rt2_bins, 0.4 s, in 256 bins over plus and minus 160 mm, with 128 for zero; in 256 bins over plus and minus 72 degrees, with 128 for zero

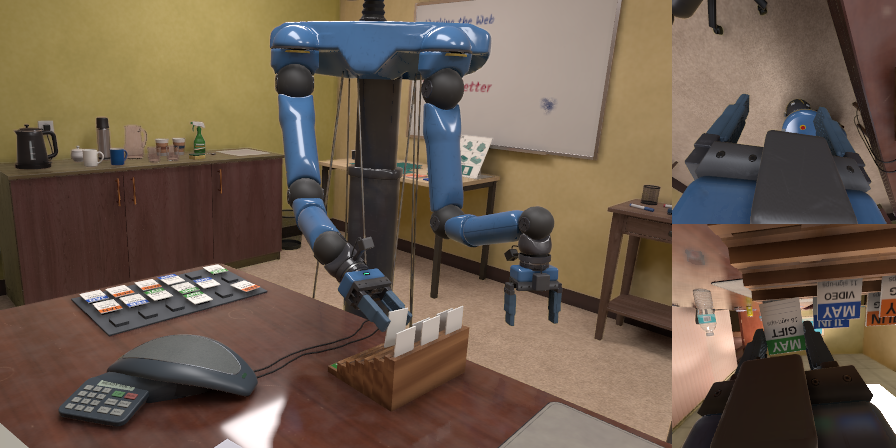R 663 213 159, 53 75 -41, -84 53 -11, 53. L 384 490 87, 7 7 -99, 38 -93 -4, 94. Base. Camera 1621 357 598, -93 -26 -25, -28 96 3

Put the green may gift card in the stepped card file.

0 129 129 124 128 128 128 124 128 128 128 128 128 128 0 128 128 128
